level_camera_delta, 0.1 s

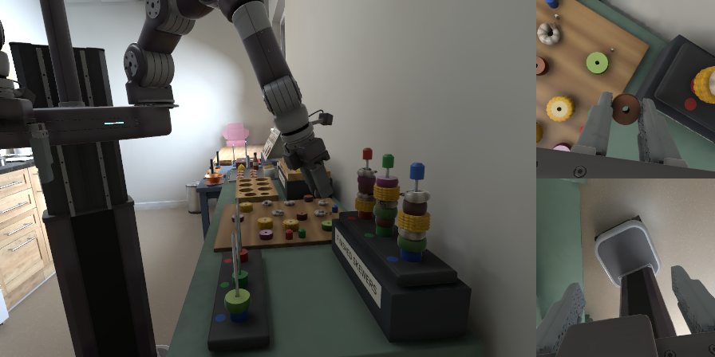R -423 86 451, 0 100 0, -94 0 -34, 94. L 111 177 630, 36 92 17, 41 0 -91, 29. Base. Camera 317, -1 23 97, 100 4 0

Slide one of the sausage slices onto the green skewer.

R500500500500500500500 L464476465500502501497 B500500500
